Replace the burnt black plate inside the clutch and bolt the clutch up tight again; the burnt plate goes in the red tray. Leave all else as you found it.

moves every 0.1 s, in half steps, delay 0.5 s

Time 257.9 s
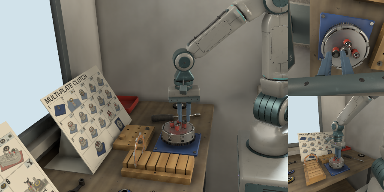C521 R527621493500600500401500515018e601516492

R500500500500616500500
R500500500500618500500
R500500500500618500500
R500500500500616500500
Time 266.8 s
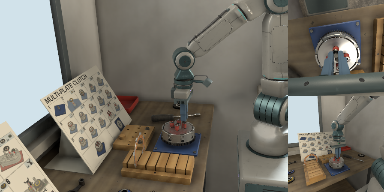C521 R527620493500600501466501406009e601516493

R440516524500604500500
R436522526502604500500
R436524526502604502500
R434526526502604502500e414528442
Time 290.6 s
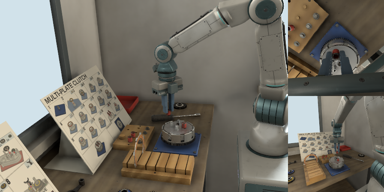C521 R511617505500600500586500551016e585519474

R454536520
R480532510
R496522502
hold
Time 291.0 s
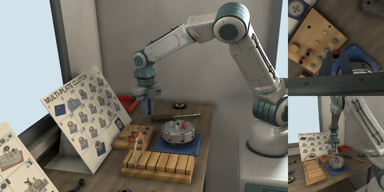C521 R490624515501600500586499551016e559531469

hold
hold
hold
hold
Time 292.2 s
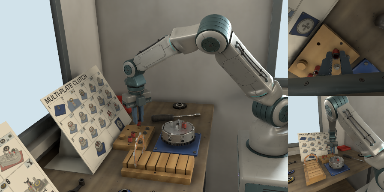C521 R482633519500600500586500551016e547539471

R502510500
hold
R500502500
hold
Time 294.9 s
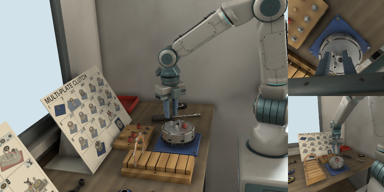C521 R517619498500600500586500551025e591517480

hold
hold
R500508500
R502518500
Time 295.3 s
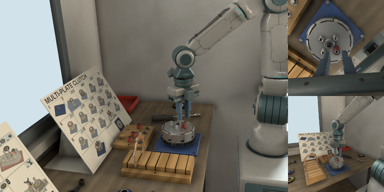C521 R526620493500600500586500551025e602516499

R500520500
R500516500
hold
hold
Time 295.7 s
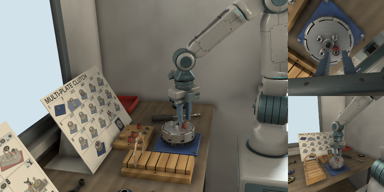C521 R527621493500600500586500551025e601516497

hold
R500500500500500500487
hold
R500500500500500500494
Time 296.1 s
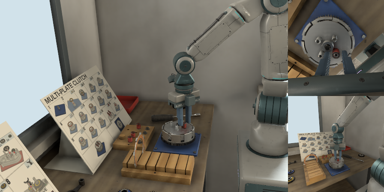C521 R527625493500600500586500551025e599516493

hold
R500500500500500500494
hold
hold
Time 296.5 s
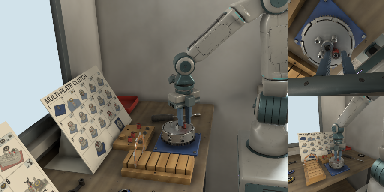C521 R527625493500600500586500551016e599516493

R500478500
R498456500
R486444506
R470448512
R454474516
R442500522
R430514524
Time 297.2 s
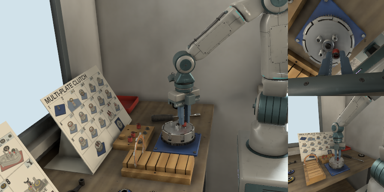C521 R527620493500600500586500551016e602516498

R414522532
R398530540
R388536544
R386538542
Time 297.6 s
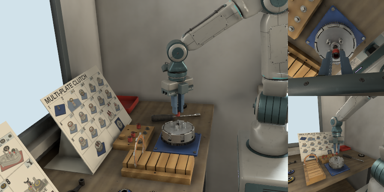C521 R519614496500600499586500551016e600516494

R404540536
R426544528
R456542516
R482536506e470524496
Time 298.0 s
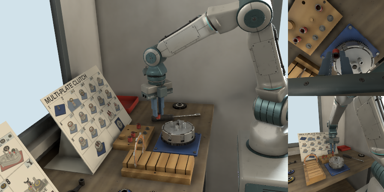C521 R500619502500600500586500551016e575523468

R498520500500500500500
R500508498
R500500500
hold
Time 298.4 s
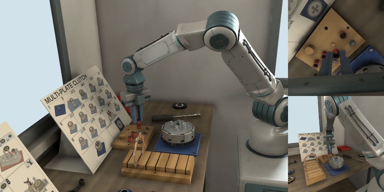C521 R480628509500600500586500551016e551536467

hold
hold
hold
R500502498
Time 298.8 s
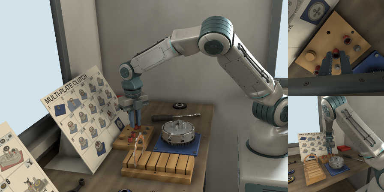C521 R479632509500600500586500551016e547540467

hold
R500506498
R502508500
R502510502
R500510500
R500508500
R500508500
R500508500
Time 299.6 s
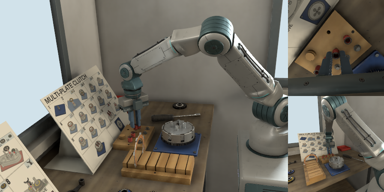C521 R479633509500600500586500551016e547540466

R500508500
hold
hold
hold
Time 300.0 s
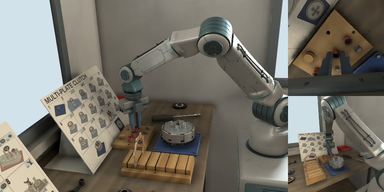C521 R479635509500600500586500551016e547540466

hold
hold
hold
hold
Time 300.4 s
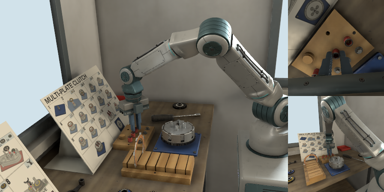C521 R479636509500600500586500551016e546541466

hold
R500500500500500500510
R500500500500500500509
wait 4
R502478500
R508456498500500500511
R532448488
R560452478
R590458466
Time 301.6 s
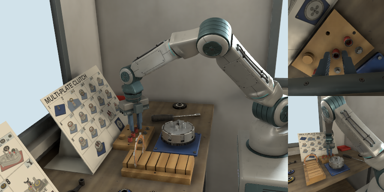C521 R479636509500600500586500551025e546541466

R610464458500502500500
R614468456e630438520
R610470460e634446546
R594482466e618458572
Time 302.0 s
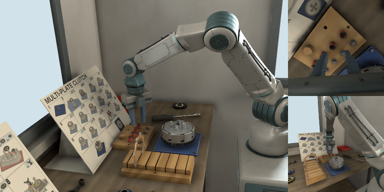C521 R484628507500600500586500551036e551537466

R574496474e590470592
R544514484e546486558
R520524492e506498504
R506520496e494502484
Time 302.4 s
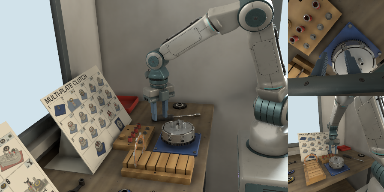C521 R507620499499600500587501550036e576523468

R502508500500500500500e496500490
R500500502
hold
hold
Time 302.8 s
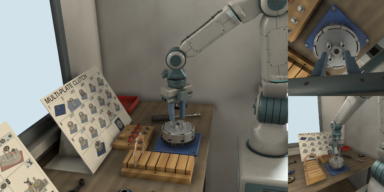C521 R521621495500600500587500550036e595516484

hold
R500512500
R500524500
R500526498
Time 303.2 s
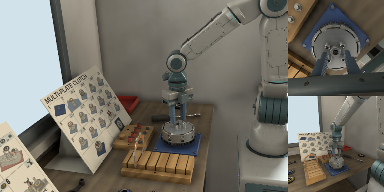C521 R521623494500600500587500550036e594517482

R500522500
R500512500
R500504500
hold
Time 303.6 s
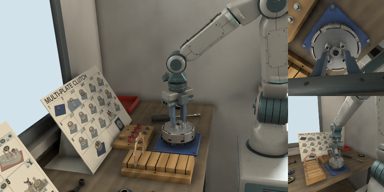C521 R521624494500600500587500550036e593517481

hold
hold
R500504500
R500506500
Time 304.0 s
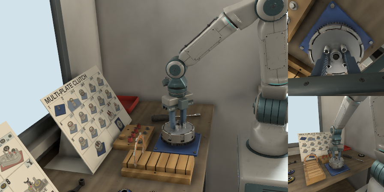C521 R521628494500600500587500550036e590518476

R500508500
R500500500
hold
hold
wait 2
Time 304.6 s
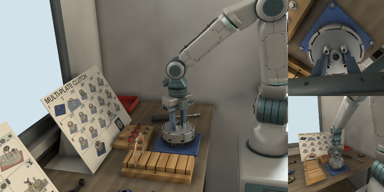C521 R521629494500600500587500550036e589518475

hold
R500500500500500500481
hold
hold
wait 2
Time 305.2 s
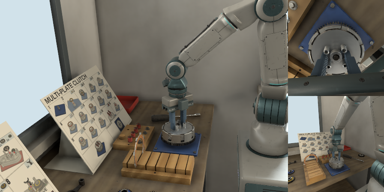C521 R521629494500600500587500550036e589518475

hold
R500484502
R500466500
R500452498
R498448490
R496458468
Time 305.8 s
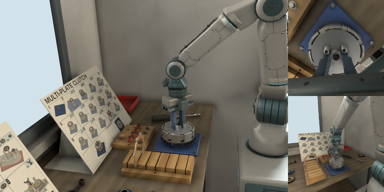C521 R521629494500600500587500550025e589518475

R494474440
R490502404
R488524380
R488534370500502500500e476514392
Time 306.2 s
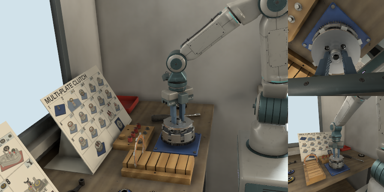C521 R521621494500600500587500550025e594517482

R488536374
R490540388
R490542408
R494540446
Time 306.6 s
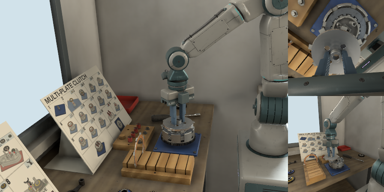C521 R519618478500600500587500550025e596516486

R496536478
R500522496
R500506500
hold
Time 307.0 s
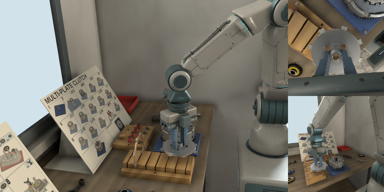C521 R518627452500600500587500549025e591520463

hold
hold
R500500500
hold
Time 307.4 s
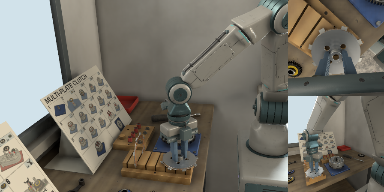C521 R517633447500600500587500549025e588524455

R500504500
R500506502
R500508502
R502508500
R500498500
hold
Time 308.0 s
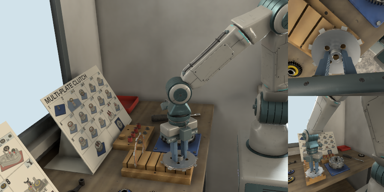C521 R517633447500600500587500549025e588524455

hold
hold
hold
hold
R502500500500500500511
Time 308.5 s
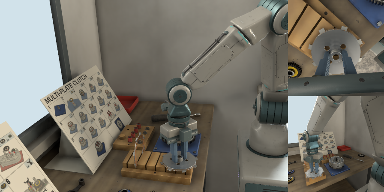C521 R517634447500600500587500549025e588524455

hold
hold
hold
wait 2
R500486500
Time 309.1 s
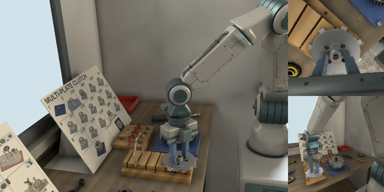C521 R517634447500600500587500549036e588524455

R500470500
R500454500
R500448500
R500458500
R500472500
R500486500
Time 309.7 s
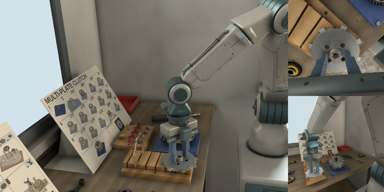C521 R517631447500600500587500549036e589523457

hold
hold
hold
hold
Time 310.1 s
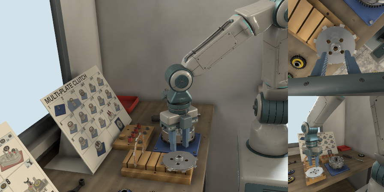C521 R517622447500600500587500549036e592521461

R500502502
R500504502
R500506502502502498500e492500504
R502508502502502496500e486500508
R502510502500500496500e486500512
R502510500500500496500e484498516
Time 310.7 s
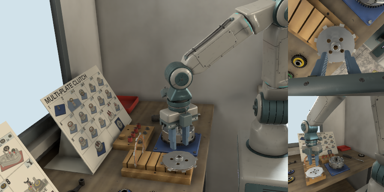C521 R517621447500600500587500549036e592520462

R502510502e484498518
R502508502500500498500e484498520
R502506500500500496500e484498522
R502504500e486498524
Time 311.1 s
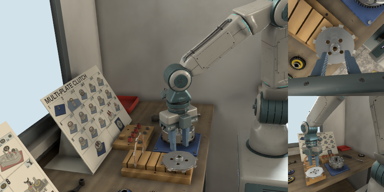C521 R517623448502600501587498548036e591520463

Re490498526
R500498500498500500500e492498526
R498496498e494496526
R498494498498500502500e496496524
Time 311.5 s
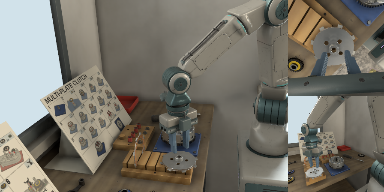C521 R518625448504600501587496549036e587520467

R500492498e500496524
R500492500500498504500e500496522
R498492498e502498518
R498492498500500504500e502498514
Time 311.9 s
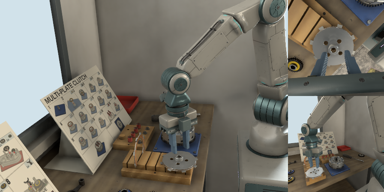C521 R518625448505600500587496548036e585520472

R498492500e504498512
R498492500500500502500e504498510
R498494500500500502500e502498508
hold
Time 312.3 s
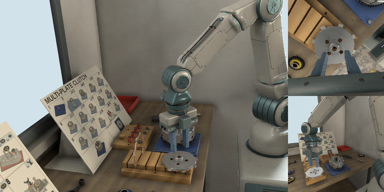C521 R518623448502600500587498549036e584519477

hold
hold
R492488506508488506500
R480474518520476512494
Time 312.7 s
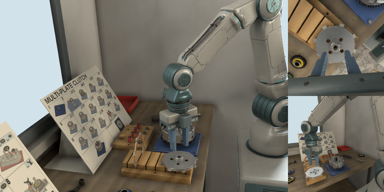C521 R517622447500600500587499549036e585519480

R458468540530462522500
R436472558538450532500
R430478564540444540500
R434488558536446544500
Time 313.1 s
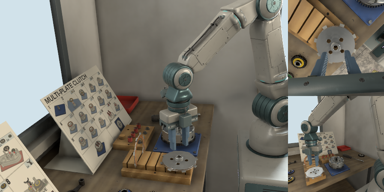C521 R517621448500600501587500550036e585518480

R452508542526454540500
R472524526518462534500
R482532516516466530500
R490534512512472524500
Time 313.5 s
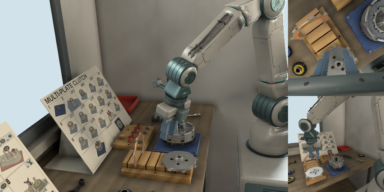C521 R506615457477595521567500574030e587518480

R496534506508478520500
R500522502504486512500
hold
R500500500500498502500
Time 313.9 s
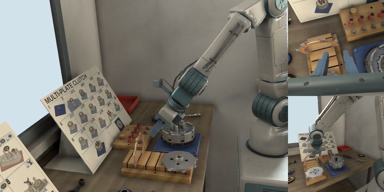C521 R497617465444580524540501592030e591517482

hold
hold
R490508504500500500497
R480518506
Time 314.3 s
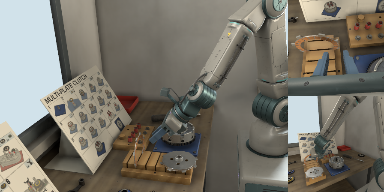C521 R496623466432571519527500596030e589517481

R472528508
R472528510
R478524510
R484518506
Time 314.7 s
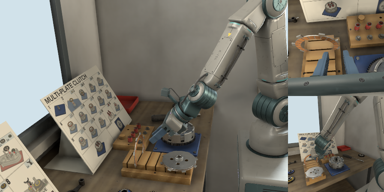C521 R496623466432571519526500596030e589517481

R490510504
hold
hold
R502498498500500500480
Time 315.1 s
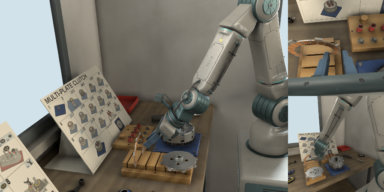C521 R490629468432571519526500596027e582519478

hold
R500500500
hold
hold
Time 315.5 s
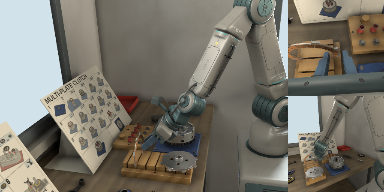C521 R488631468432571519527500596027e578520477

hold
R500484500
R500468500
R500456500500500496500
R500452500498500492500
R506456500496500484500
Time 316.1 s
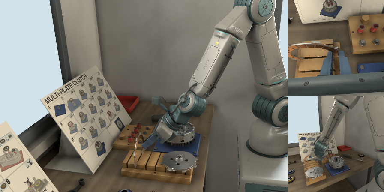C521 R488631468432571519527500596012e579520477

R514466498494500476500
R516472496492500472500
R518476494490500470500
R530484492488500460500
